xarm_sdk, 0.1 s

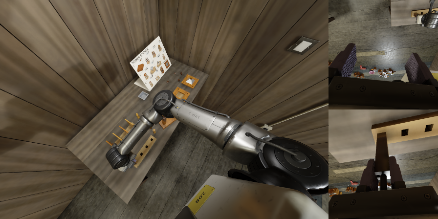R 348 94 945, -13 -4 -99, 28 -96 0, 23. L 352 380 1467, 0 0 -100, 0 -100 0, 94. Base. Head -40 63. Camera 208 -41 1652, 35 -29 -89, -65 -76 0
right.set_servo_cartesian([347.7, 93.6, 945.1, -179.8, 7.9, 16.5])
right.set_gripper_position(211)
left.set_servo_cartesian([351.8, 380.3, 1466.5, 180.0, 0.0, 0.0])
left.set_gripper_position(850)
base.move(0.0, 0.0, 0.0)
head.move(-40.2, 62.9)

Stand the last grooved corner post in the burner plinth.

right.set_servo_cartesian([347.7, 93.6, 948.1, -179.8, 7.9, 16.5])
right.set_gripper_position(0)
head.move(-40.1, 62.9)
